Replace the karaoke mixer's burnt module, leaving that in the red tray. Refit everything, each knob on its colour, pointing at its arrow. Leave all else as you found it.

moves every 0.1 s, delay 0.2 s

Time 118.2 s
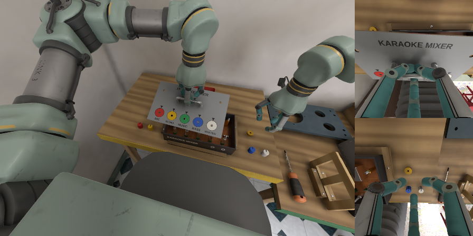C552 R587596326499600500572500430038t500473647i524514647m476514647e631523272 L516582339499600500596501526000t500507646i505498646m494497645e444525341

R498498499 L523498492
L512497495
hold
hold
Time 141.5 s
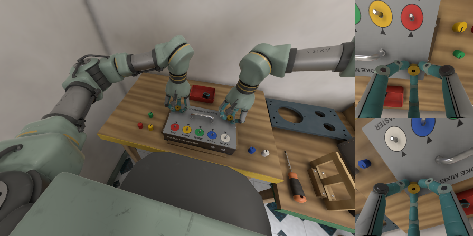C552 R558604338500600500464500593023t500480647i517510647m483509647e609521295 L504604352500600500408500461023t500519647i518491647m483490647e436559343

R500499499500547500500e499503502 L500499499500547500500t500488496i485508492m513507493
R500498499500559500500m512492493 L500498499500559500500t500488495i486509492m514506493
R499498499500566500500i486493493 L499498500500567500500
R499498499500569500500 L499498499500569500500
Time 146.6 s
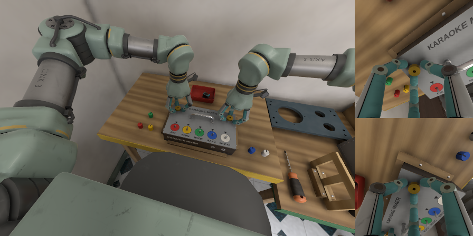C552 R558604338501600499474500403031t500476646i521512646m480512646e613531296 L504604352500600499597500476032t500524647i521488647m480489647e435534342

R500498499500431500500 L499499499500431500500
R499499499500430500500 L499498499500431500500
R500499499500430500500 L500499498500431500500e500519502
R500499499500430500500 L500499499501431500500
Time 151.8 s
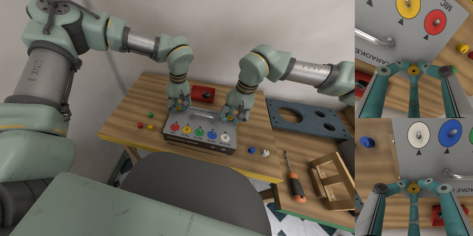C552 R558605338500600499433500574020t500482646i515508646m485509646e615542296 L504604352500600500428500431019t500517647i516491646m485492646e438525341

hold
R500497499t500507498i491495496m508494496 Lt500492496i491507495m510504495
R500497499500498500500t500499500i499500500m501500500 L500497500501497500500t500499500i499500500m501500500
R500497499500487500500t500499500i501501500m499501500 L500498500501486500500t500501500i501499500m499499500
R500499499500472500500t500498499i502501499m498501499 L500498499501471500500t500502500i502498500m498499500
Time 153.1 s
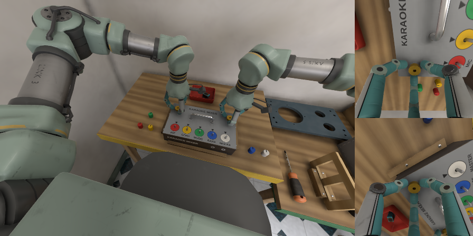C552 R558604338500600499407500463029t500477646i520511646m481511646e614536296 L504604352499600499538500408032t500524646i521488646m480489646e437529341

R500498499500430500500m499500500 L500499499501431500500e498517503
R500499499500430500500 L499499499501430500500
R500499499500429500500 L500499499501430500500
R500499499500429501500 L500499499500430500500
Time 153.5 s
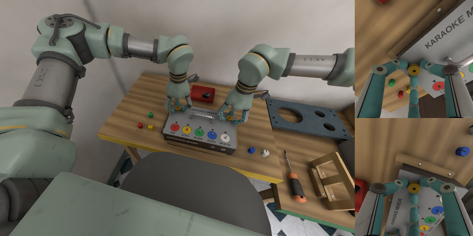C552 R558604338501600500466500406031t500477646i521511647m480512646e612531296 L504604352500600499594500467033t500524646i521488646m479488646e436533342

R500498499500430500500 L500498499500431500500
R500498499500430500500 L499498499500430500500
R500499499500430500500 L499499499500430500500
R499499499500430501500 L500499499501430500500
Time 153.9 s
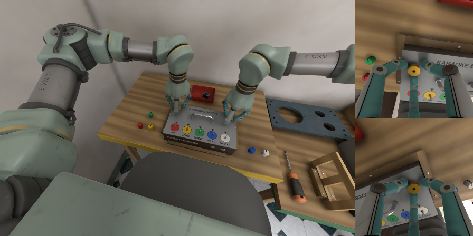C552 R558604338500600500548500413031t500477646i521511647m480512646e612528296 L504604352500600499587500549033t500524646i521488646m479488646e434538343

R500499499500430501500 L500499498500431500500
R500499499500430500500 L500499498501431500500
R500498499500429500500 L500499498500430500500
R499498499500429500500 L500499499500430500500
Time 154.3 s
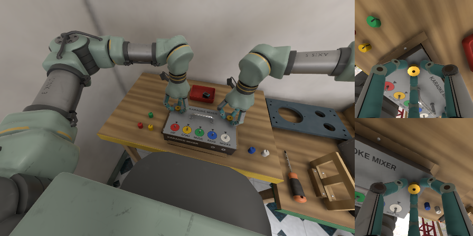C552 R558604338500600500598500478031t500477646i521511647m480512646e611525295 L504604352501600500522500598033t500524646i521488646m479488646e434542343

R500498499500430500500 L500499499500430500500
R500499499500430500500 L500499499500431500500
R500499499500430500500 L500499499500431500500
R500499499500431501500t500504500i496498500m503498500 L500499499500432500500t500496500i497501500m503502500
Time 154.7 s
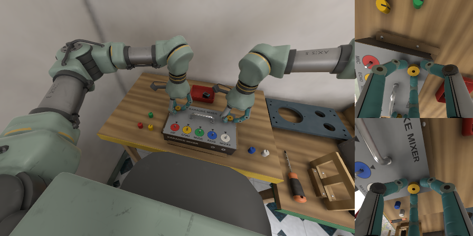C552 R558604338500600500581500559031t500477646i521511647m480512646e610523295 L504604352500600500441500581033t500524646i521488646m479488646e434548343

R500499499500439500500t500505500 L500499499501440500500t500495500m504502500
R500499499500451500500t500505500i495498500m504498500 L500498499501451500500i497502500
R500499499500470500500t500501500i495498500m504498500 L500498499500470500500t500495500i497502500m504502500
R500499499500488500500t500500499i495497500 L500498499500488500500t500495500i497502500m504502500
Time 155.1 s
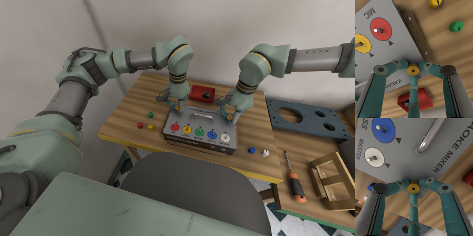C552 R558604338500600500514500599025t500480647i518510647m482510646e610522295 L504604352500600501401500516026t500520646i519489646m482489646e435553343

R500499499500510500500t500504498i496497498m503498498 L500499499500510500500t500501500i501499500m504503500
R500499499500529500500t500511496i490493494m510495495 L500499499500529500500t500497498i495502498m504503498
R500499498500548500500t500513495i487492492m512493493 L500499499500548500500t500491495i488507494m511506494
R500498499500561500500e500503501 L500499499500561500500t500488495i486509493m513506493
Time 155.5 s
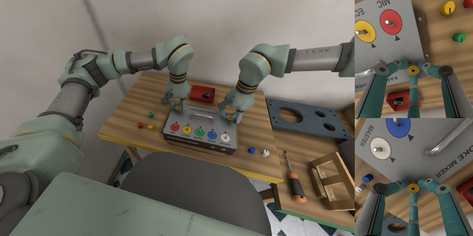C552 R558604338500600500499500600023t500479647i516509647m483509647e609521295 L504604352500600501400500501023t500519647i519490647m484490647e435555344

R500498499500568500500m511492494 L500499499500568500500t500490496
R500498499500570500500 L500498498500570500500t500490496i487509493m514505493
R500498499501571500500t500512495i486492492m513491493 L500498498500571500500t500489495i486510492m517505491
R500498499501571500500t500514494i484491491m515490492 L499499498500571500500t500487494i484512491m519506490
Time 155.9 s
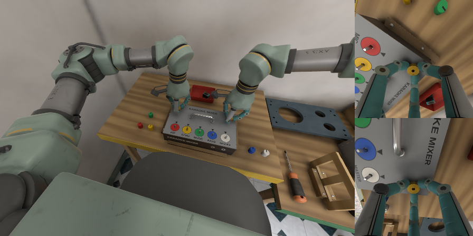C552 R558604338500600500568501573020t500481646i515509646m484509646e610522295 L504604352500600500428500570020t500517646i517490646m484493646e434550343

R499498499500571500500t500515493i482489489m517489490 L499498499500571500500i483512490m519506489
R499498499500571500500i483489489 L499498499500571500500
R499498499500572500500 L499498499500571500500m520506489
R499498499500572499500 L498498499500571500500
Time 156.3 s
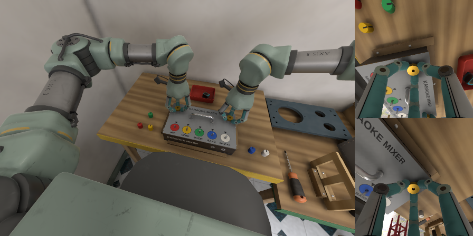C552 R558604338499600500600501496020t500482646i514509646m484509646e611524295 L504604352501600500506500600020t500517646i516490646m484492646e434544343

R499498499500571499500 L498498499500570500500
R499498499500571500500 L498498500500570500500
R499498499500571500500 L498498500500571500500
R499498499500571500500 L498498500500571500500
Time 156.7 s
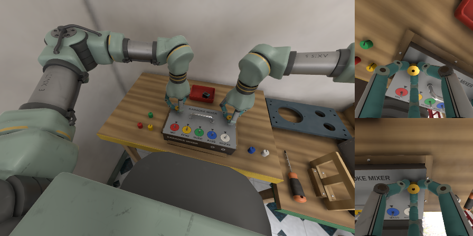C552 R558604338500600500562500422020t500482646i514509646m484509646e611527296 L504604351500600499579500561020t500517646i516490646m484492646e434538343

R499498500500571500500 L499498500500571500500i484512490m520506490
R499498500500571500500e500507502 L499498501500571500500
R499498500500572500500 L499498501500571500500
R499498500500572499500 L499498501500571499500
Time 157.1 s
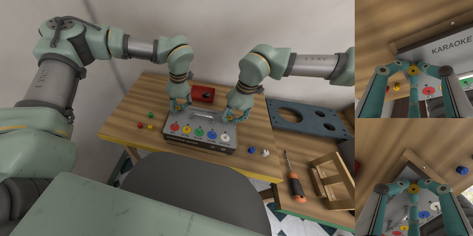C552 R558604338500600500482500402020t500482646i515509646m484509646e612530296 L504604351500600499598500480020t500517646i517491646m485491646e435534342

R499498500500571499500 L499498501500571499500
R499498500500571500500 L499498501500571499500
R499498500500571500500 L500498501501571500500
R500498499500571500500i481490488m515488490 L500498500501571500500
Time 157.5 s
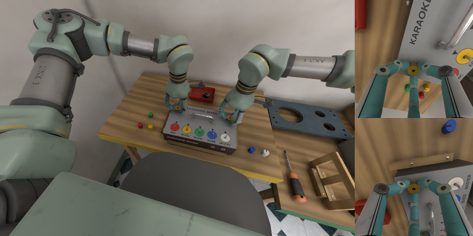C552 R558604338501600500413500450020t500482646i516508646m485510646e613533296 L504604351500600499549499413020t500517646i516491646m485491646e436530342

R500498499500571500500 L500498500501571500500
R500498499500570500500i479492489m513486491 L500498500500569500500t500486493i485513490m518506490
R500498500500562500500i479494489m512483490 L500498500500561500500
R500498499500550500500 L500498500500550500500i487517490m520504490
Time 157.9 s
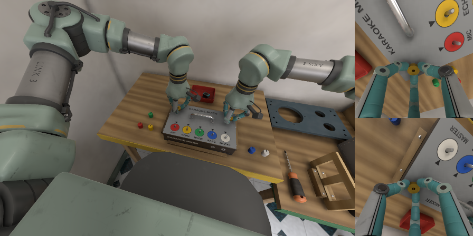C552 R558604338500600499403500522020t500482646i517506646m487512645e614537296 L504604351499600500477500403020t500517646i515489646m485492646e437527341

R499498499500531500500i477497489m510482491 L501498499500532500500i488520490m519501491
Ri476499489 Li490522490m519498492
Ri478501490m510480491
R501498500501501500500i478503491m510479491 Li491524490m520496492
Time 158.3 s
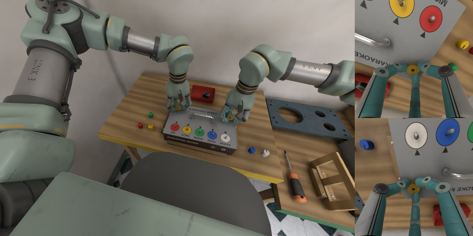C552 R558604337500600499437500577019t500482646i516502645m487513645e615541296 L504604352499600500423499437019t500517646i513485645m485496645e438525340

Rm510478490
Li491525489m520495492
Rt500511495i484499493m510485492 Lt500489495i490517492m514500495
R501498500t500504498i494501498m503494498 L502497498t500496498i497506498m505499498
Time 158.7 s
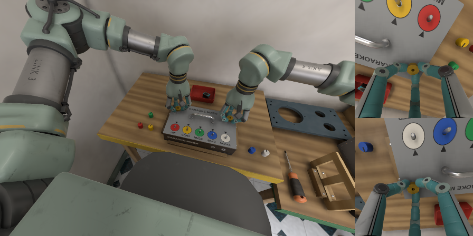C552 R558604337500600500438500578019t500482646i515503645m487512646e615542296 L504604352499600500422499438019t500517646i514486646m485496645e438524341

R501497500t500499500i501500500m499500500 Lt500501500i501500500m499500500
Rt500498500i502501500m498501500 Lt500502500i502499500m499499500
Rt500497500i502502500m497501500 L501497498t500503500i503499500m498498500
Rt500497500i502503500m496502500 Lt500503500i504498500m498497500
R500497499t500494500i506508500m494501501 L500497499t500507499i506500500m495493500
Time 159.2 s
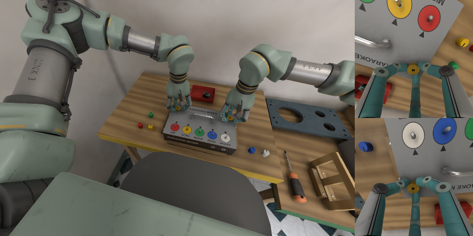C552 R558604338500600500438500579024t500479647i518503646m486514646e615541296 L504604352499600500422499438023t500519647i515484646m483496645e438524340

R500488499t500496500i505509501m494500501 L500490499t500506500i506502501m494491501
R500477498500498500500t500499500i501505501m497498501 L499480499500499500500t500502500i503503501m498495501
R503469494500487500500 L494471497500492500500i501503501
R506469489500473500500i498500500m499499500 L488468495500482500500i500502500
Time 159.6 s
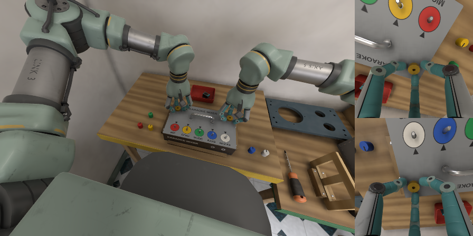C552 R558603338500600500438500579035t500474647i523510646m480515646e615541296 L504603352499600500421499438034t500526646i520484646m478490646e438524340

R509478484500457500500 L481476493500466499500
R511488482500445500500 L475486491501454499500
R512496480500438500500 L471496490500446500500
R512498480500436500500 L469498490500443500500
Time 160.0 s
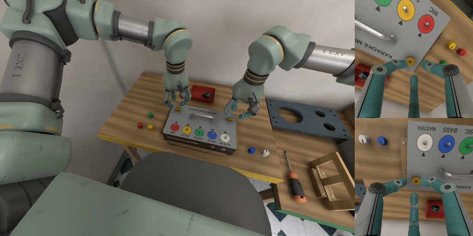C552 R560593335499600500420500559034t500475647i522512647m479513647e617533293 L501594351500600500434500425034t500525646i521487647m478488646e434518338

R513498479500435500500 L469499490500442500500
R513499479500435500500 L469499489500442500500
R513498479500435500500e511487483 L469499489500443500500
R512499479500436500500 L469499489500443500500
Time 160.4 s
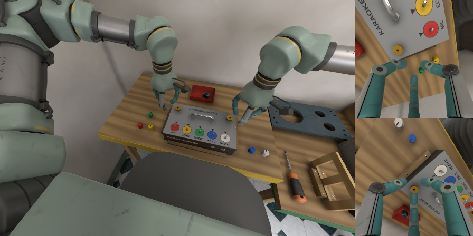C552 R564592329500600500401500488034t500475647i522512647m478513647e621529287 L491593348500600500495500400034t500525646i521487646m478488646e423520335

R513499479501436500500 L469499490500443500500
R513500479500435500500 L469499490500443500500
R513501480500435500500 L470500490500443500500
R511501482500435500500 L472501490500443500500
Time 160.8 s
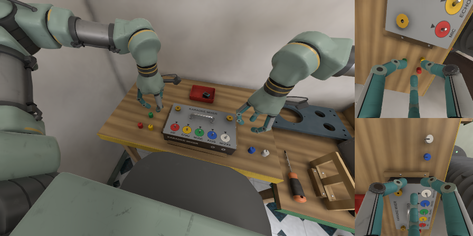C552 R569592322500600500438500422034t500475647i522512647m478513647e626525281 L480593344500600500560500420034t500525646i521487646m478488646e411523331

R510503483500435500500 L474504490500442500500
R509505484500436500500 L477507492500444500500
R509508485500441500500 L479512492500452501500
R509512486500448500500 L482517494500464500500
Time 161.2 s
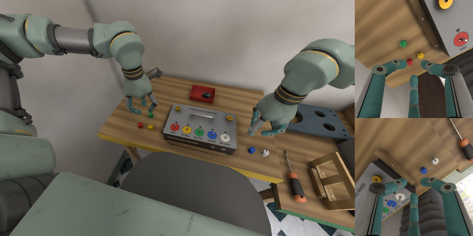C552 R573593315500600500512500401034t500475647i522512647m478513647e630524275 L470593341501600500597500477034t500525646i521487646m478488646e401527326

R509521487500466500500e507508493 L485524494500479500500
R508531488500483500500e507514496 L489531495
R505535491 L494531497
R503532494 L497528498
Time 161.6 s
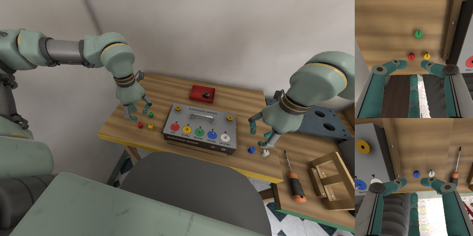C552 R576598311500600500569500427034t500475647i522512647m478513647e633525271 L463599339500600500597500525034t500525646i521487646m478488646e395533323

R501520498 L499517499
R500509499
hold
hold
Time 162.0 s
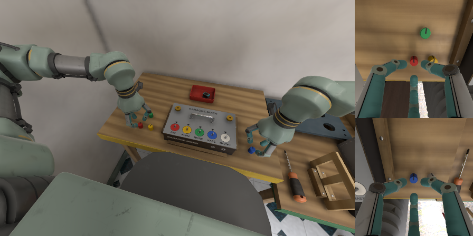C552 R578609308500600500572500430034t500475647i522512647m478513647e634531271 L461610339500600500596500527034t500525646i521487646m478488646e393538323

R500507499 L500506499
R500515500t500505500i496498500m504497500 L501514500t500497500i497502500m504502500
R500521500i495498500 L501520500t500496500i496503500
R500521500t500505500i495498500m504497500 L501520500t500496500m504502500
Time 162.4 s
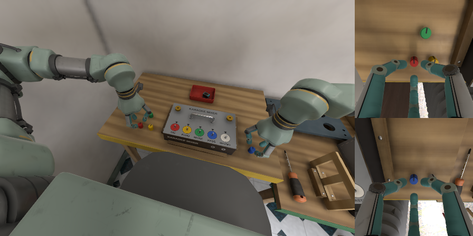C552 R577610309500600500572500430034t500475647i522512647m478513647e634531272 L461610339500600500596500527034t500525646i521487646m478488646e393539323

R500514500t500505500i495497500m505497500 L500514499t500496500i496502500m504502500
Rt500505500i495497500m505497500 Lt500496500i496502500m504502500
Rt500505500i495497500m505497500 Lt500496500i496502500m504502500
Rt500501499i498499499m502499499 Lt500496500i496502500m504502500
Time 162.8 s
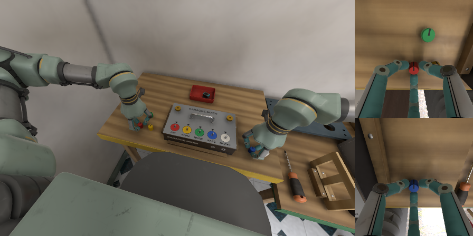C552 R577617309500600499571500430024t500480647i517510647m482510647e634536273 L461617339500600500596500527026t500521646i518490647m482490647e394543324

Rt500507497i491495495m509495495 Lt500499500i498501499m502501499
R500498499t500513493i483490490m516491490 L500497499t500494497i491505495m509505495
R500490499t500517491i480488487m520488487 L500489499t500488494i484509490m516509490
R500479499 L500479499t500485492i480511488m520511488
